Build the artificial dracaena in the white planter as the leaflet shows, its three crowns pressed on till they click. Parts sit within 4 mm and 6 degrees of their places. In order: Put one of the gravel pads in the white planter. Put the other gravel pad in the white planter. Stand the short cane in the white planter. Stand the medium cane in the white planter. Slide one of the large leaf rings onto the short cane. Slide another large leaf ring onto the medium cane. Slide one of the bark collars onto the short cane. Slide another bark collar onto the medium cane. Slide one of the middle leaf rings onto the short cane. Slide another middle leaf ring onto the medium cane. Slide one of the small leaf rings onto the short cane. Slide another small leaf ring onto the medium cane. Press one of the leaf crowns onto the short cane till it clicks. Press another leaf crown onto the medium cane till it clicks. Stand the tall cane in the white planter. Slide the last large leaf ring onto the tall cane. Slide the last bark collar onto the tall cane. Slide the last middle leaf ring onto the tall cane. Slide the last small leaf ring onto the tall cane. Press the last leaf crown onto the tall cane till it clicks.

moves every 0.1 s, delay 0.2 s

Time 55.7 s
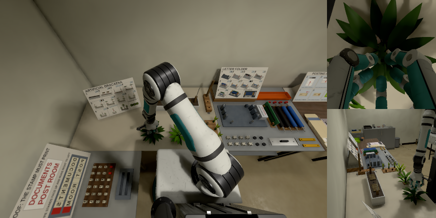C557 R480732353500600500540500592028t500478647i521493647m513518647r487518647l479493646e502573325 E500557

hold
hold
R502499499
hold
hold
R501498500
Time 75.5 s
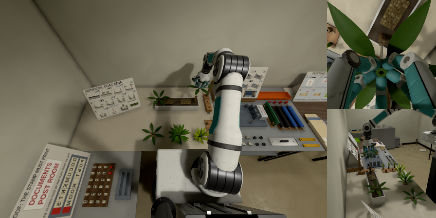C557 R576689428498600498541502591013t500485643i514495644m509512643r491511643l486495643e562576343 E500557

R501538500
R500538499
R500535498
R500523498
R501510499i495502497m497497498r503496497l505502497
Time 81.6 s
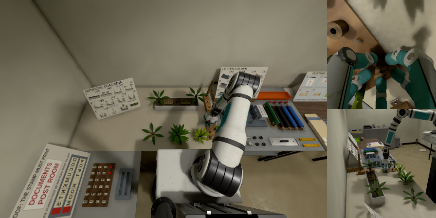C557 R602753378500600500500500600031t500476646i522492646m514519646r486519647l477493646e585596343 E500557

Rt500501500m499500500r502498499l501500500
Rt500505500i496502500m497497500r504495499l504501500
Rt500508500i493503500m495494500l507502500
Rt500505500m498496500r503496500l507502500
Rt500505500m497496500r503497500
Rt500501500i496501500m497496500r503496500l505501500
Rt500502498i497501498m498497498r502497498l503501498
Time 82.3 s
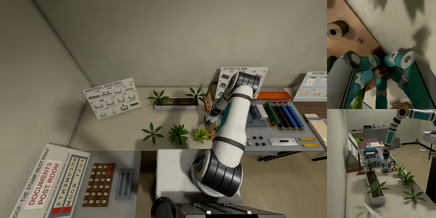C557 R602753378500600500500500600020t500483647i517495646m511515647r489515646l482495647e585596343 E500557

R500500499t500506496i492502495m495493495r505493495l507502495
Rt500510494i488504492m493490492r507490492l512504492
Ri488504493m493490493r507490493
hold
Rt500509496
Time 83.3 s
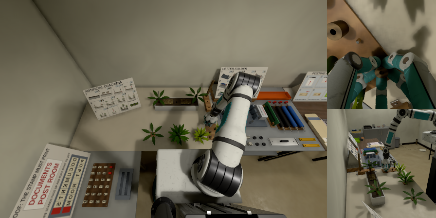C557 R602753378500600500500500600016t500484646i514495645m509513646r491513646l486495645e585596343 E500557

R484468506
R475465511
R469463514
R465463515
R463465515
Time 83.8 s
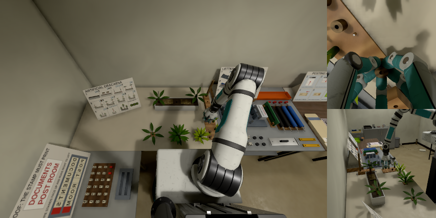C557 R595738381500600500500500600016t500484646i514495645m509513646r491513646l486495645e579583341 E500557

R462466516
R461467517
R460469517t500509495m495490494r506490493l510504494
R460470517
R460471518
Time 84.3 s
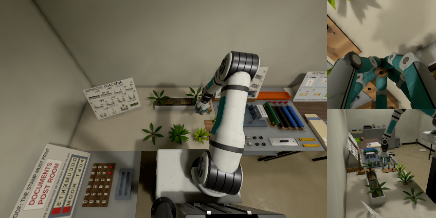C557 R575720390500600500500500600016t500484646i514495645m509513646r491513646l486495645e564569339 E500557

R459472519
R458473518
R458474518
R457475519
R457477519
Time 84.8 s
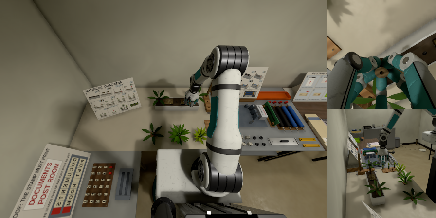C557 R553705400500600500500500600016t500484646i514495645m509513646r490513645l485496645e551563336 E500557

R457478519
R456479519
R455481519
R455483520i489505494r505489494l510502495
R455485520
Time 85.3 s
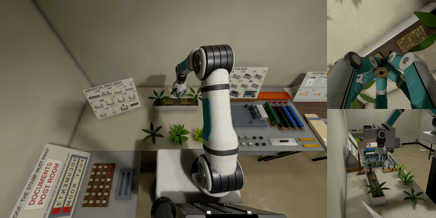C557 R529692411500600500500500600016t500484646i514495645m509513646r490513645l485496645e540562335 E500557

R454487520
R454490521
R456494520
R463501516
R473507511
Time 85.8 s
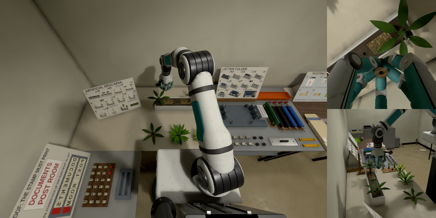C557 R504685422500600500500500600016t500484646i514495646m509513646r490513645l485495646e528570338 E500557

R486513505
R496515501
R501510499
Rr507490494l510504495
hold
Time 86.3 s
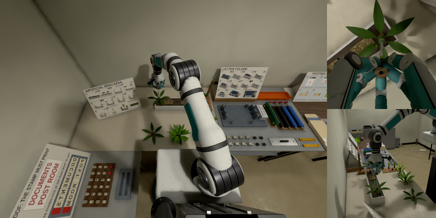C557 R491690428500600499500501600016t500484646i514495646m509513646r490513645l485495646e522581341 E500557

hold
R501499499
R501500499
R502506499
R502511500
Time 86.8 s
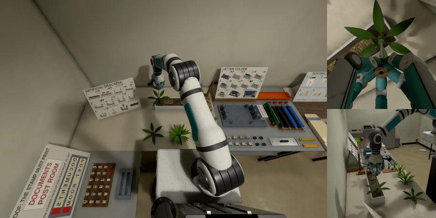C557 R491691428500600500500500600016t500484646i514495646m509513646r490513646l485495646e522582342 E500557

R502511500
R501508499
R501506499
R501506499
R501504499
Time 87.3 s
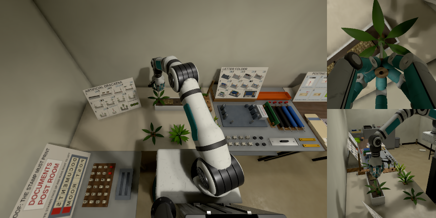C557 R492696428500600500500500600016t500484646i514495646m509513646r490513646l485495646e522585343 E500557

hold
hold
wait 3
R502498498t500510495i489504494m496489494l510503494
hold
hold
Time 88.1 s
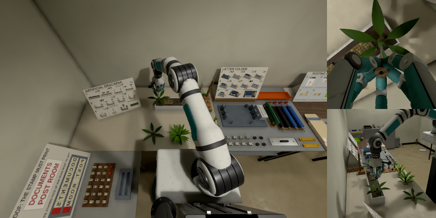C557 R492698428500600500500500600016t500484646i514495646m509513646r490513646l485495646e522586343 E500557

hold
R501511499
R502524499
R502531499
R501529499
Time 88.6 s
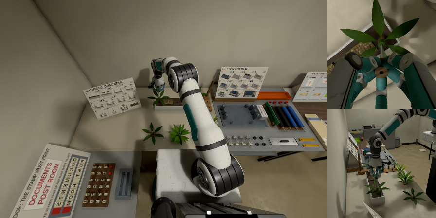C557 R492700428500600500500500600016t500485646i514495646m510513646r490513646l486495646e522587344 E500557

R501529498
R501527498
R501518499
R501508499t500508496i492503495m496492496r504492496l508502496
Rt500503499i497501499m499497499r501497499l503501499
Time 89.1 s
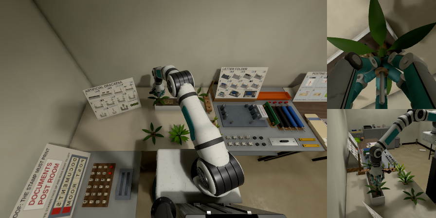C557 R492716428500600500500500600016t500484646i515495646m510513646r490513646l486495646e521598346 E500557

R501499499t500499500i501500500m500500499r500501500l499500500
Rm500500499
Rt500499499m500500499r500500499l499500499
Ri501500500m501501500r499500500
Rt500497500i503499500m502502500r498502500l497499500
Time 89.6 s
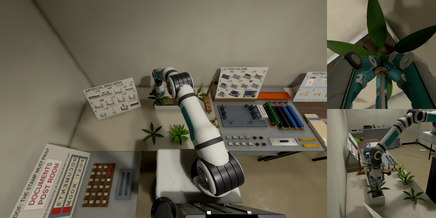C557 R492719428500600500500500600019t500483647i516494646m511514646r490514646l484495646e521600347 E500557

Rt500496500i505499500m503503500r497504500l496499500
Rt500496500i504499500m502502500r498503500
Rm501502500
Rm500502501l498499501
Rl498499501
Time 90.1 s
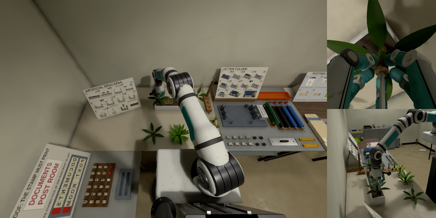C557 R492719428500600500500500600026t500479646i520493646m513517646r487517646l481494645e521600347 E500557

hold
Ri501500500
hold
R501497499t500499501r499501501
R501486499
R501472499
R501460498
R501455498t500501500i499500500m500499500r501499500l501500500
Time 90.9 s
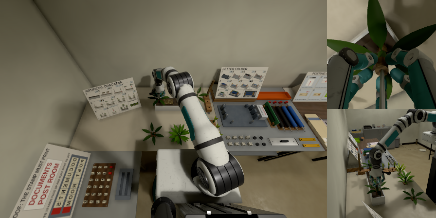C557 R492717428500600500500500600030t500477647i522493646m513519647r487518647l479493646e521598346 E500557

R503460498
R506471496
R516483490
R528491482
R540497475500499500500
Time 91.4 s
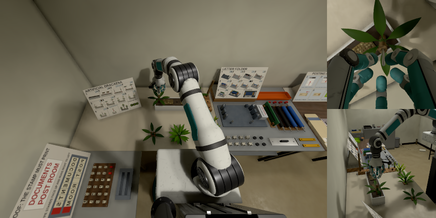C557 R493697427500600500500500600028t500478647i521493646m513518647r487518647l479493646e522584343 E500557

R546501472
R549505470500499499500
R548507470499499499500
R548508470499499500500
R548509470500499500500
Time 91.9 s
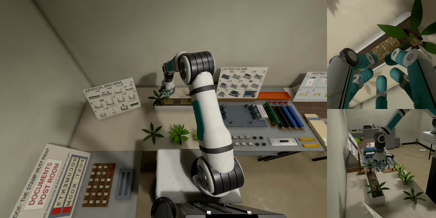C557 R513697415500600500498500600028t500478647i521493646m513518647r487518647l479493646e532569338 E500557

R548510470500499500500
R547510470
R547511471500499499500
R547512471500498499500
R547512471
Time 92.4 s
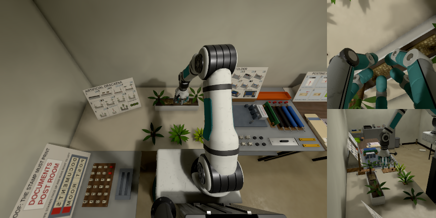C557 R538702400500600500497500600028t500478647i521493646m513518647r487518647l479493646e544561334 E500557

R548513471500499500500
R547514471
R547515471499499500500
R546516471
R546517471500499499500
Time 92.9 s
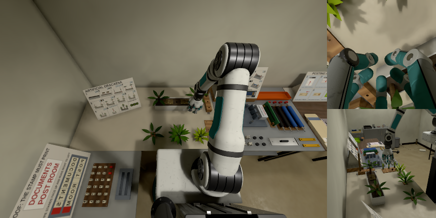C557 R563709385500600500494499600028t500478647i521493646m513518647r487517647l479493646e557559332 E500557

R545518471
R544520471500499499500
R543523473500499500500
R541526475500499500500
R536532478
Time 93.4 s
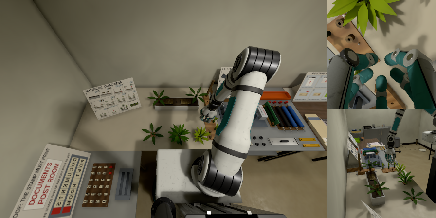C557 R588720369500600500492500600028t500478647i521493646m513518647r487517647l479493646e574563332 E500557

R529535481500499499500
R517533488
R506526495
R500514499
R499504499
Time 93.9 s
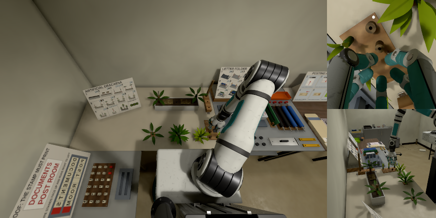C557 R605737359500600500491500600028t500478647i521493646m513518647r487517647l479493646e589577333 E500557

hold
hold
hold
hold
R499499500
